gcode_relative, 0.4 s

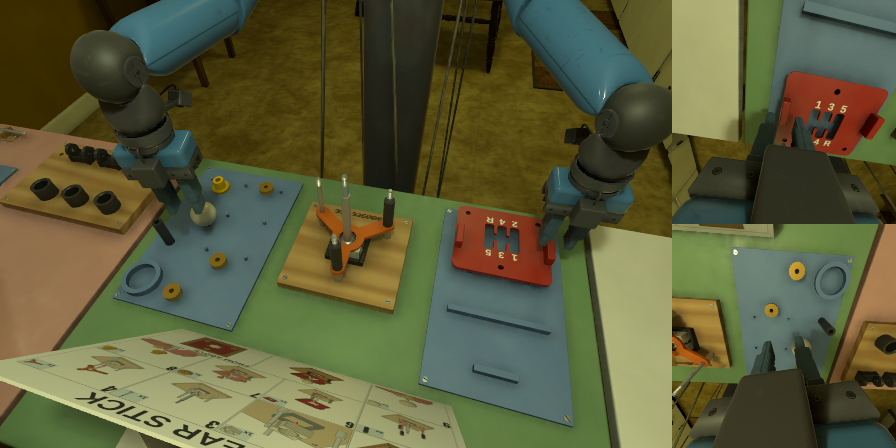R 430 -239 133, 0 1 -100, 24 -97 -1, 30. L 299 333 61, 0 0 -100, 0 -100 0, 26. Base. Camera 738 123 558, -59 -22 -77, -28 96 -6

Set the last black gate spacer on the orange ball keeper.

T1 G91 G1 X-0.2 Y-68.2 Z-35.0 A0.0 B0.0 C-3.0 S30.4
